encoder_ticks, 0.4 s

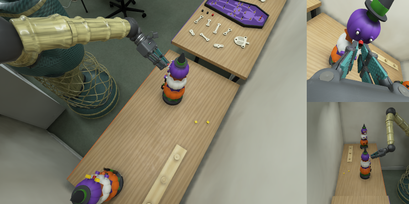R joints 141 27 42 120 62 73 103, 781 -175 309, 76 -39 -52, -30 -92 25, 11. Torso joints 500. Base. Camera 809 -649 947, -7 38 -92, 99 15 -1
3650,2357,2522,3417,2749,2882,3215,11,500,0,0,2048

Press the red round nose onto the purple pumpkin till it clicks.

3645,2359,2520,3405,2746,2875,3207,7,500,0,0,2048
